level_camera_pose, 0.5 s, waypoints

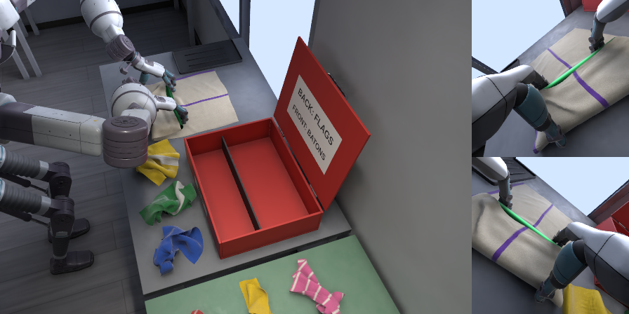R -287 1225 1163, -4 100 -2, 91 4 41, 119, tips 21 -15 151, 30 131 152, 6 129 154. L -350 1226 1361, -3 100 0, -97 -3 -24, 119, tips 22 18 151, 30 -130 153, 6 -127 154. Base. Camera 1254, 0 78 63, 100 0 0
R428806541496600498591504541119t500500500i500500500m500500500 L413806590497600500403497476119t500500500i500500500m500500500 B500500500

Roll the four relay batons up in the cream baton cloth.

R427806540497600499591504541109t500521505i499487505m500491500 L411807590496600500403496476111t499486504i500508502m500503500
